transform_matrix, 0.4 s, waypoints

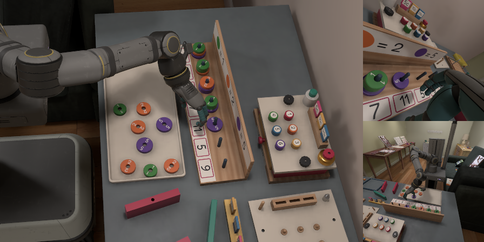R 555 -119 76, 1 0 -100, 59 -81 1, 51, tips 13 7 104, 18 71 105, 4 72 105. Base. Camera 385 -813 1226, 10 50 -86, 99 -10 6
matrix: 0.806 0.592 0.008 0.555 0.592 -0.806 -0.001 -0.119 0.006 0.005 -1.000 0.076; gripper: 0.051; thumb: 0.013 0.007 0.104; index: 0.018 0.071 0.105; middle: 0.004 0.072 0.105
base: 0.000 0.000 0.000

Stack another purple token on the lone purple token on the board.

matrix: 0.807 0.591 0.001 0.483 0.591 -0.807 0.001 -0.112 0.001 -0.001 -1.000 0.035; thumb: 0.012 0.007 0.104; middle: 0.004 0.071 0.105
